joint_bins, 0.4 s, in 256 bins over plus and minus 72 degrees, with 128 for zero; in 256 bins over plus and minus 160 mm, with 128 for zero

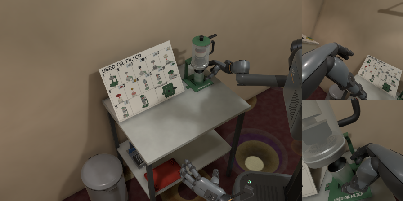R joints -31 21 5 113 -16 -28 112, 459 -465 793, 78 24 -58, 30 -95 1, 72, tips 17 2 123, 28 91 125, 6 91 124, -13 40 67. L joints -31 59 7 112 -19 37 132, 455 295 991, 23 -92 -31, -92 -10 -38, 96, tips 17 13 122, 29 -106 123, 6 -107 125, -18 -107 121. Torso joints 614. Base. Camera 478 924 1978, 15 -69 -71, -99 -16 -6

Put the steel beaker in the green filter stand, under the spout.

104 132 136 142 136 136 130 193 128 128 128 128 128 128 128 128 128 128 128 128 128 128 128 128 128 128 128 255 128 128 128 128 128 128 128 128 128 128 128 128 127 128 128 128
